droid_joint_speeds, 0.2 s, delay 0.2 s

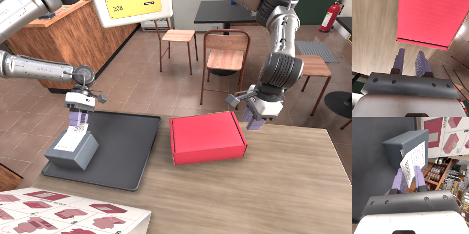R joints 72 56 -123 133 0 -93 35, 397 -299 971, 72 -33 -61, 55 -26 79, 22. L joints 68 41 -77 78 83 -79 -64, 603 259 1007, 0 -18 -98, -99 15 -2, 28. Torso joints 465. Camera 917 -16 1434, -68 10 -72, 23 97 -8

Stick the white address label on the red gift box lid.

[0.21, 0.14, 0.12, 0.19, 0.21, -0.02, -0.20, 1.00, 0.00, 0.00, 0.00, -0.01, 0.00, 0.00, 0.00, 0.70, 0.000]
